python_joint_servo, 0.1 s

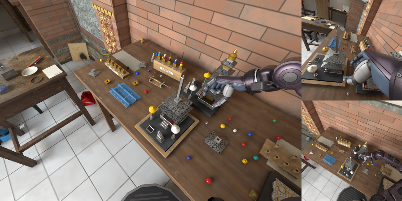R joints 78 88 -76 123 103 -50 19, 400 -230 972, -15 39 -91, 93 36 0, 25, tips 12 13 104, 13 65 105, 5 36 62, -8 34 55, -18 33 50. Torso joints 612. Base. Head -4 51. Camera 126 -9 1327, 62 -4 -78, -7 -100 0
arm.servo_j([1.354, 1.532, -1.319, 2.155, 1.797, -0.874, 0.327])
arm.gripper.move(0.025)
arm.move_thumb(0.012, 0.013, 0.104)
arm.move_index(0.013, 0.065, 0.105)
arm.move_middle(0.005, 0.036, 0.062)
arm.move_ring(-0.008, 0.034, 0.055)
arm.move_little(-0.018, 0.033, 0.050)
torso.move(0.612)
base.move(0.000, 0.000, 0.000)
head.move(-0.073, 0.897)

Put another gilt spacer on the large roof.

arm.servo_j([1.347, 1.571, -1.317, 2.144, 1.817, -0.862, 0.315])
arm.move_thumb(0.013, 0.013, 0.104)
arm.move_ring(-0.008, 0.033, 0.055)
head.move(-0.076, 0.896)
